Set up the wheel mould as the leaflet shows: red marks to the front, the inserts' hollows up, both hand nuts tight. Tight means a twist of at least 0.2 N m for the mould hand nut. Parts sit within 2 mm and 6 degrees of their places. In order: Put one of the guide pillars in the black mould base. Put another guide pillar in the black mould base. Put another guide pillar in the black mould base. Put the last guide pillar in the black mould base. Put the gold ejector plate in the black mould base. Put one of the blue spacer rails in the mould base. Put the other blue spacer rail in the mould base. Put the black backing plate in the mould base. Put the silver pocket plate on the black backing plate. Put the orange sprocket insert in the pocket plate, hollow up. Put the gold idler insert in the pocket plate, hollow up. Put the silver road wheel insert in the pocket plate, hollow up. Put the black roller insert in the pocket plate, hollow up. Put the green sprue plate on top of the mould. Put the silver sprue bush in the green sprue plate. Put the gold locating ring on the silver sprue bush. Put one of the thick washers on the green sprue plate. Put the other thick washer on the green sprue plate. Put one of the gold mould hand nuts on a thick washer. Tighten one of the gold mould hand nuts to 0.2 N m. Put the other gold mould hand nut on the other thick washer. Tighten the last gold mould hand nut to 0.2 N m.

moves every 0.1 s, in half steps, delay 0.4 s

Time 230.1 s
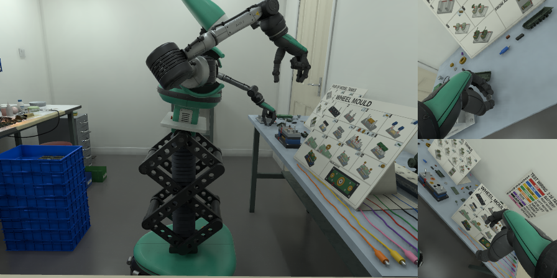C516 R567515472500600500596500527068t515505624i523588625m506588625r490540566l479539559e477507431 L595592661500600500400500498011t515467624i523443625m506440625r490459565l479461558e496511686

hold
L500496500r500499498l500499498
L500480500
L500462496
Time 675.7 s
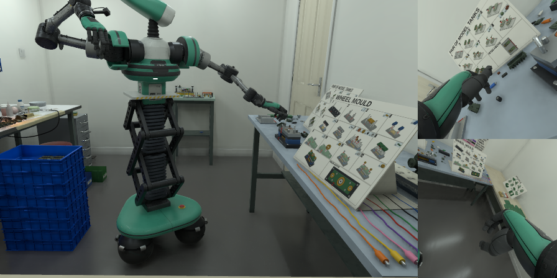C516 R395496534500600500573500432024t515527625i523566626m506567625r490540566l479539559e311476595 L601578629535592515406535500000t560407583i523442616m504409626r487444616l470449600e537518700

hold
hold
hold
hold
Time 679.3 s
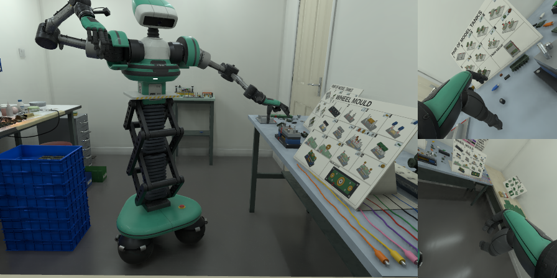C516 R395496534500600500573500432024t515527625i523566626m506567625r490540566l479539559e311476595 L601576629535592515406535501096t515513623i524394624m506394626r490460566l478461560e537517701

L503500502498506503500t500496501i500504501m500504500
L507502504497510508500t500491501i500509501m500509499
L507504507496516509500t500489501i500512501m500511500
L509506508494520513500t500487501i500512500m500512500
L512504508495524516500t499487500i500511500m500512500
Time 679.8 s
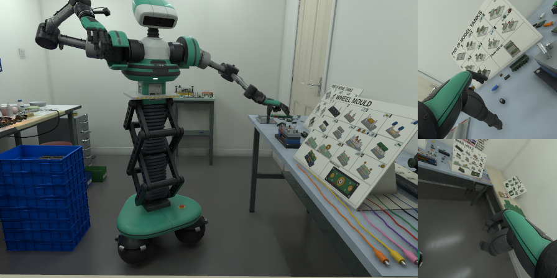C516 R395496534500600500573500432024t515527625i523566626m506567625r490540566l479539559e311476595 L601577629534593515406534502096t515512623i524395625m506395626r490460566l478461560e537516701

L513504509495528518500t500488500i500511500m500512500
L512506510494528520500t500489500i500511500m500512500
L512506510496526521500t500489500i500511500m500512500
L513506509497526519500t500490500i500511500m500512500
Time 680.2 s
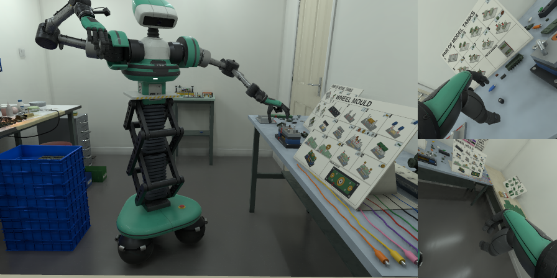C516 R395496534501600500573499432024t515527625i523566626m506567625r490540566l479539559e311476595 L603578630527596508404526515071t515497625i524411626m506409625r490460566l478461560e538507705

L513506509498526518500t500491500i500512500m500512500
L512506508499524516500t500491500i500506500m500505500
L511504505499520516500t500495500i500505500m500505500
L509504504500514512500t500496500
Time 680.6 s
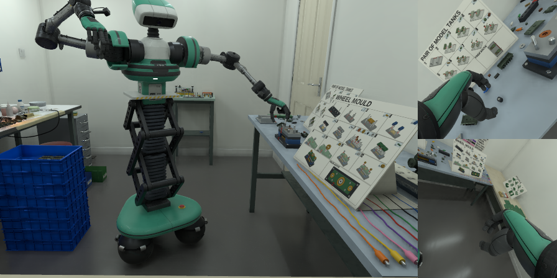C516 R395496534501600500573499432024t515527625i523566626m506567625r490540566l479539559e311476595 L605580632513599501407512534043t515483625i524425626m506425625r490460566l478461560e539497707

L505502503500510507500t500498499i500503499m500502499
Lt501488497i499507498m500506498r500500498l501500498
Lt500498500i500501500m500501500r499500500l501500500
L500500500t500493498i500503499m500504499r500500499l500500499
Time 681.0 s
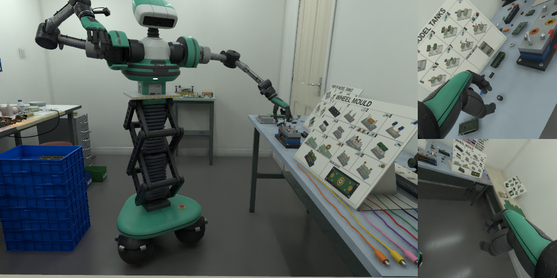C516 R395496534501600500573499432024t515527625i523566626m506567625r490540566l479539559e311476595 L607581633502600500412502547028t515475625i524433626m506432625r490460566l478461560e539497707

Lt499504501i501497501m500498501r500500501l500500501
hold
Li500497501
hold
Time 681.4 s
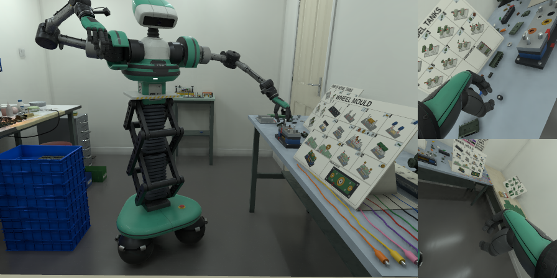C516 R395496534501600500573499432024t515527625i523566626m506567625r490540566l479539559e311476595 L607581633500600500413500549017t515468623i523437624m506436624r490460565l479461559e539497707

hold
L499512494499500502500
L499526487
L497538486
L499540490
L499534494500502500500
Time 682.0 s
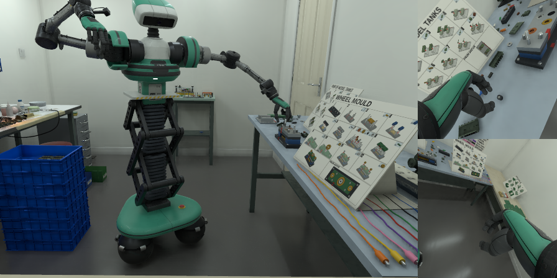C516 R395496534501600500573499432024t515527625i523566626m506567625r490540566l479539559e311476595 L607582633500600500413500549023t515472624i523434625m506434625r490460566l479461560e539499707

L498524499
L499518502
L500516500
hold
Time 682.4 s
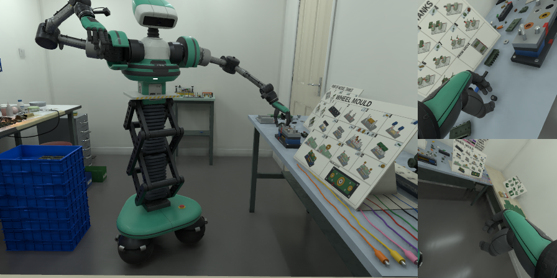C516 R395496534500600500573500432024t515527625i523566626m506567625r490540566l479539559e311476595 L607589630499600500413500549023t515472624i523434625m506434625r490460566l479461560e538508705

hold
L500506500
Lt501500501
hold
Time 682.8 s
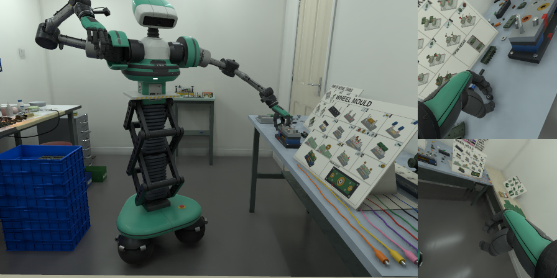C516 R395496534501600500573499432024t515527625i523566626m506567625r490540566l479539559e311476595 L607592630500600499413500550024t514473624i523434625m506434625r490460566l479461560e538510704

L499500502i501499500
L499494502i500499500
L500492500t501501500
hold
L500498500
hold
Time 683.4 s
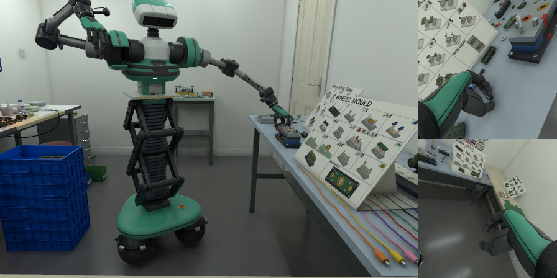C516 R395496534500600500573500432024t515527625i523566626m506567625r490540566l479539559e311476595 L606592630499600500413500550023t515472625i524434625m506434625r490460566l479461560e538510705

Lt499496500i500503500m500503500
Lt499494500i500505500m500505500
Li500505500
Lt500495500i500505500m500505500
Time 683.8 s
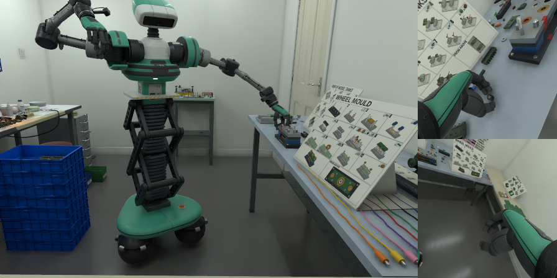C516 R395496534501600500573499432024t515527625i523566626m506567625r490540566l479539559e311476595 L607591630500600500413500550024t516473625i523433625m506434625r490460566l479461560e538509705

Lt500495500i500505500m500505500
Lt500495500i500505500m500505500
Lt500499500i500506500m500501500
Lt500496498i500502499m500502499
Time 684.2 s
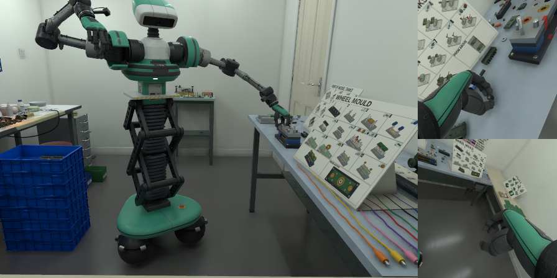C516 R395496534500600500573499432024t515527625i523566626m506567625r490540566l479539559e311476595 L607592630500600500413500550013t515467625i523439626m506439625r490460566l479461560e538509705

Lt501491497i499503498m500504498r500500498l500500498
Li499501498m500503498r500500497
Li499502499l501500497
Lt501493498i500503499r500500497
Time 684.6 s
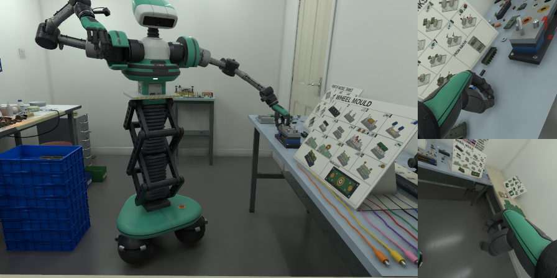C516 R395496534501600500573499432024t515527625i523566626m506567625r490540566l479539559e311476595 L607591630500600499413500550009t515466625i524443626m507442626r490460566l479461560e538509705

Lm499504499r500500497l501499498
Li499504499l500500498
hold
L500496500t500493498i499504499r500499498l500500498
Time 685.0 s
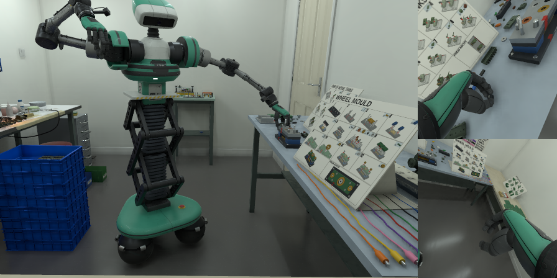C516 R395496534500600500573500432024t515527625i523566626m506567625r490540566l479539559e311476595 L607592630500600500413500550008t515464624i524441625m507441625r490460563l479461557e538509705

L500482500
L499464497l500499498
L498448484r500499499
L496440466
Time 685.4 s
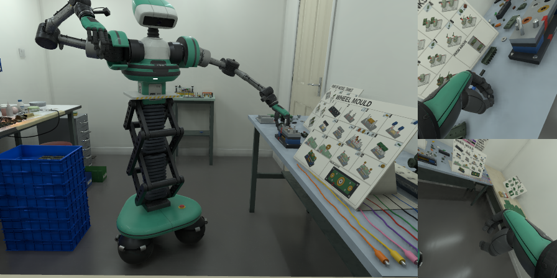C516 R395496534500600500573500432024t515527625i523566626m506567625r490540566l479539559e311476595 L607591630500600500413500550007t516464624i524441625m506442626r490460560l479461555e538509705

L493436445
L490436427
L490438420
L488440419
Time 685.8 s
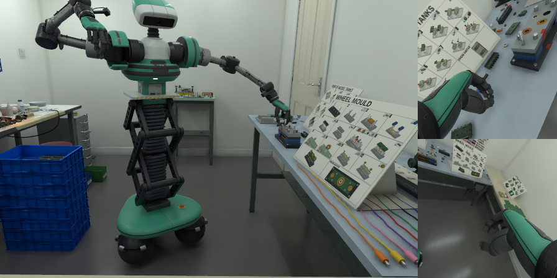C516 R395496534500600500573499432024t515527625i523566626m506567625r490540566l479539559e311476595 L606581627500600500413500550007t515464624i524442625m506442626r490458559l478460553e539505705

L488446416
L488452411
L488464404
L488476401500500500500t499493498l500499500
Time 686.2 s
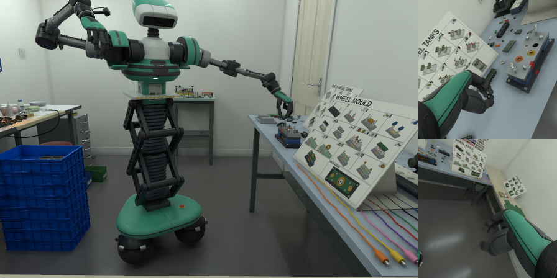C516 R395496534500600500573500432024t515527625i523566626m506567625r490540566l479539559e311476595 L604568611500600500413500549007t515464624i524442625m506442626r490458559l478460553e540513697

L486492400
L486506400500500500500i499504499m500505498r499499499l500499499
L486518400t500492498r499499498
L489528407
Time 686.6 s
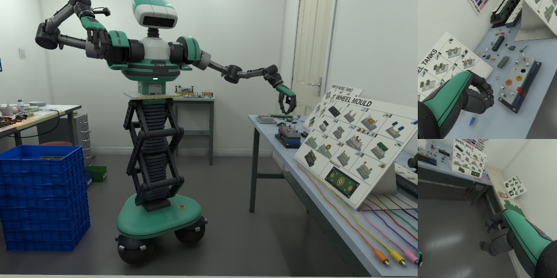C516 R395496534500600500573500432024t515527625i523566626m506567625r490540566l479539559e311476595 L601560591500600500413500549007t515464624i524442625m506442626r490458558l478459553e541520678

L491542432l500500499
L494554458t500491497i499504498
L499552483
L499540497
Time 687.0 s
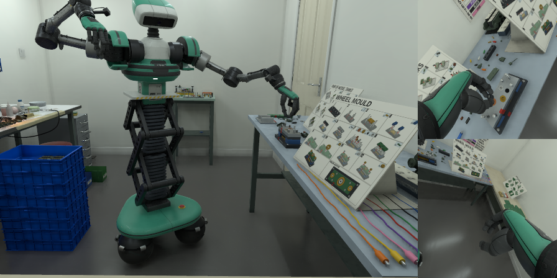C516 R395496534500600500573500432024t515527625i523566626m506567625r490540566l479539559e311476595 L598563570499600500413499549007t515464625i524442625m506442626r490457557l478458552e538523657

L501522503
L501508503
hold
hold
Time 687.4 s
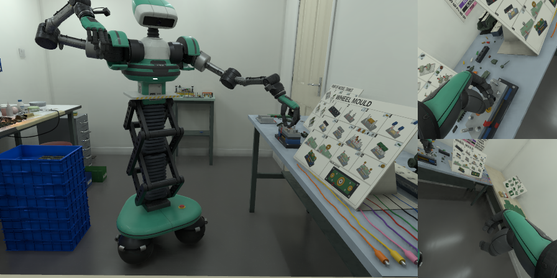C516 R395496534500600500573500432024t515527625i523566626m506567625r490540566l479539559e311476595 L598573564499600500413500549007t515464624i524442625m506442626r490457557l478458551e535525651

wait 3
L500500500502500497500
L499502502504500493500
L499500502504500491500
L501500503
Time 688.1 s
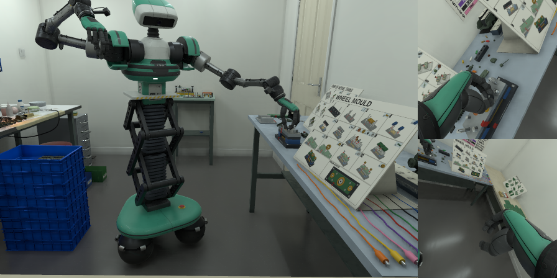C516 R395496534500600500573500432024t515527625i523566626m506567625r490540566l479539559e311476595 L598574564500600499413500549007t515464624i524442625m506442626r490457557l478458551e535525651

L500502500502500497500
L500504500
L500504500
L500506500
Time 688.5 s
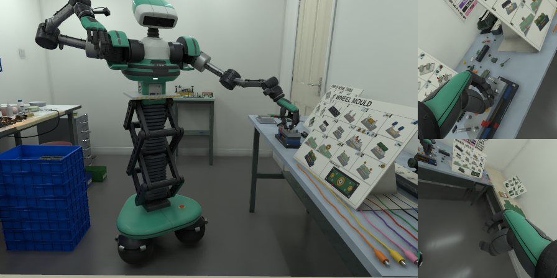C516 R395496534500600500573500432024t515527625i523566626m506567625r490540566l479539559e311476595 L598574564505600502413503549007t515464624i524442625m506442626r490457557l478458551e535526651

L500506500
L500506500t499492497i499504499m500505497r500499499
hold
hold
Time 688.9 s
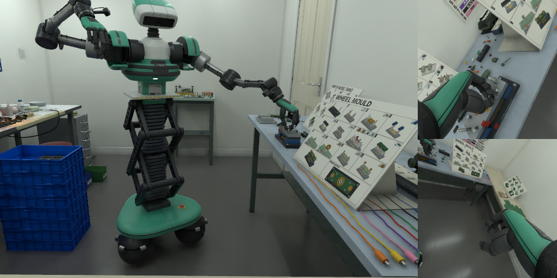C516 R395496534500600500573500432024t515527625i523566626m506567625r490540566l479539559e311476595 L598575565506600502413504549007t515464624i524442625m506442626r490457557l478458551e534526651

hold
hold
hold
hold
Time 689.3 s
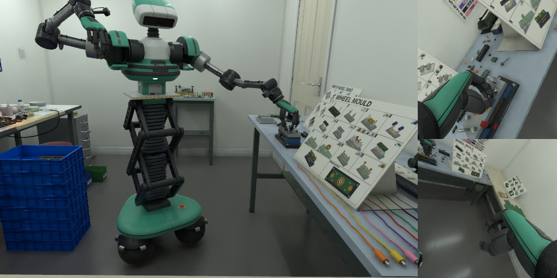C516 R395496534501600500573499432024t515527625i523566626m506567625r490540566l479539559e311476595 L598576564506600502413504549007t515464624i523442625m506442625r490457556l478458551e534526651

hold
Lt500496499i500502499m500503499
Lt500501500i500501500m500501500
Li500499500m500499500
Lt500502500i500498500m500498500
Lt500503500i500497500m500498500
Lm500498500
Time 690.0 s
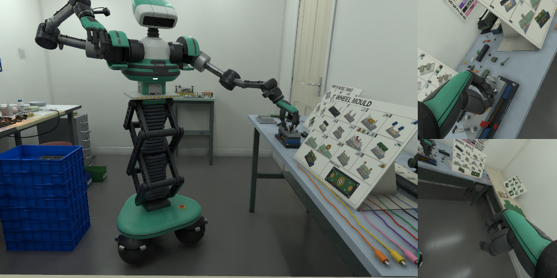C516 R395496534501600500573499432024t515527625i523566626m506567625r490540566l479539559e311476595 L598576564505600502413504549007t515464624i524442625m506442625r490457556l478458551e534526651

Lm500499499
L500502500t500503501
Lt500502500i499499500
hold
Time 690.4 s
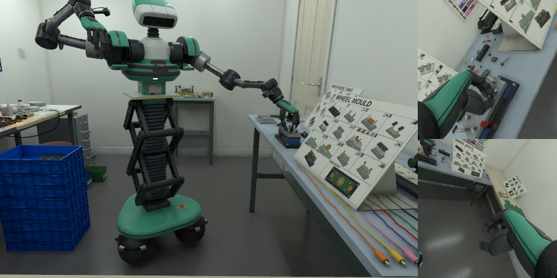C516 R395496534501600500573499432024t515527625i523566626m506567625r490540566l479539559e311476595 L598576564505600502413504549011t515465624i524439625m506439626r490457556l478458551e534526651

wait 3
L500482500t500506500i501491500m500493500r500502503l501502502
L500462504500502500500t500512501i501483500m500487501r500501503l501502503e513486513
L497450519499508502500t500517501i501482500m500483501r500502506l501502506
L494454542499516502500t500518500i500483500m500482500
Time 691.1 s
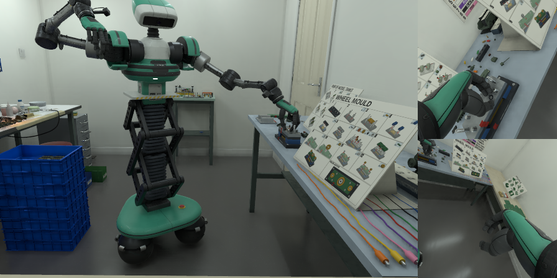C516 R395496534501600500573499432024t515527625i523566626m506567625r490540566l479539559e311476595 L598576564506600502413504549015t514469624i523439625m506439624r490457556l478458551e534526651

L491470566499526502500t501517500i500487500m500484500
L488486585499534502500r500500502l500500502
L485492593499538502500r500500502
L485492593499540502500t500502500r500500502l500500502
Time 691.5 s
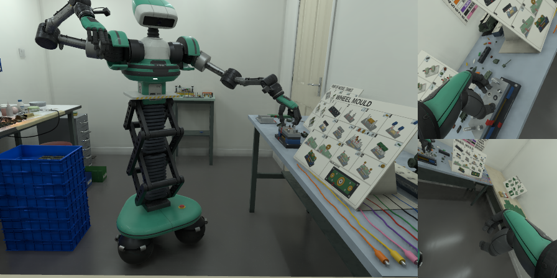C516 R395496534500600500573500432024t515527625i523566626m506567625r490540566l479539559e311476595 L597569567505600502415503553044t514482625i524421625m506424625r490459561l479461556e538524658

L485496593499540502500r500500502
L485498593499538502500e501430605
L483500592499538502500r500501501
L483504592499540502500
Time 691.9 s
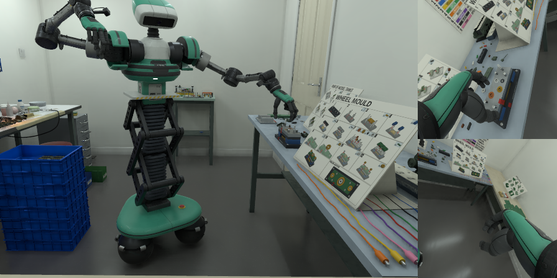C516 R395496534501600500573500432024t515527625i523566626m506567625r490540566l479539559e311476595 L594566585506600500431504572070t515496625i524411625m506411625r490459564l478461558e541520683

L485508590498540503500
L485510586499538502500
Re501500498 L487514587499536502500e490412520
L489520591501538503500
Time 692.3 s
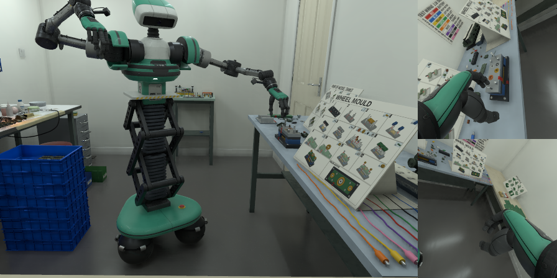C516 R395496534501600500573500432024t515527625i523566626m506567625r490540566l479539559e311476595 L591566605505600499454503589070t515496625i524411625m506411625r490460566l478461559e540503703

L490522593499538502500
L486526591499538502500
L486524584500536500500
L487522575500532500500
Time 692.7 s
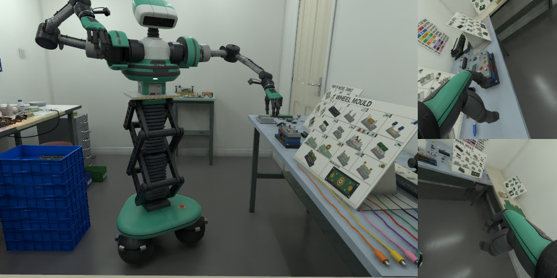C516 R395496534500600500573500432024t515527625i523566626m506567625r490540566l479539559e311476595 L587569624503600498481503598070t515496625i524411625m506411625r490460566l478461559e538484709

L491518558502524501500
L494512542502518501500
L496508524
hold
